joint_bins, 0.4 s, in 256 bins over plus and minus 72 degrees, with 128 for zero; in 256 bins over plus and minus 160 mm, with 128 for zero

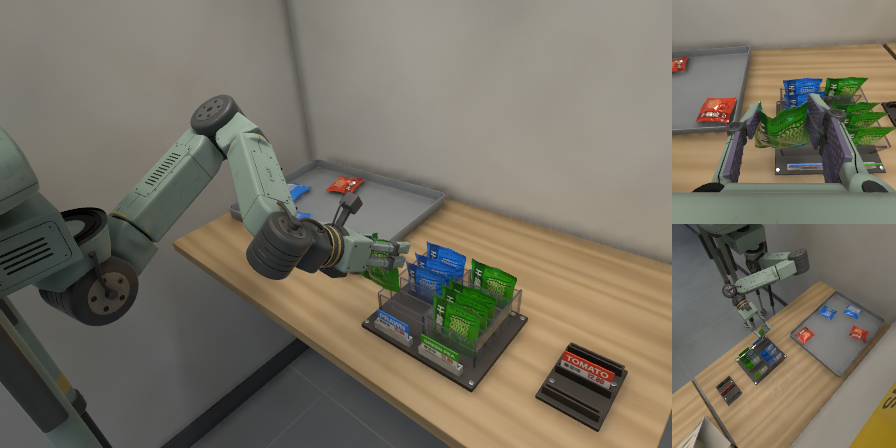R joints -13 113 85 133 120 108 -113, 623 -284 992, 86 1 -52, -2 -100 -5, 57. Torso joints 618. Base. Camera 156 -702 1438, 56 64 -53, 70 -71 -12

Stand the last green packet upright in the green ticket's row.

140 128 143 121 142 129 120 121 128 128 128 128
